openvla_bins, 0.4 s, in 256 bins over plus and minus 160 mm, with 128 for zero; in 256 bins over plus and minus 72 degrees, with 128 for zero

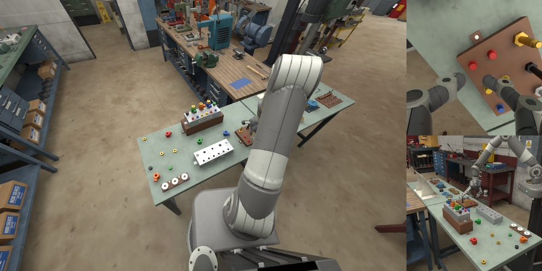R 339 1 947, 0 56 83, 11 -83 55, 24, tips 0 -25 175, 30 122 160, 0 23 178, -30 119 162. Base. Camera 867, 0 -59 -81

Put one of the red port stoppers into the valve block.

129 149 157 128 128 128 42 128 128 128 128 128 128 128 128 128 128 128 128 128 128 128
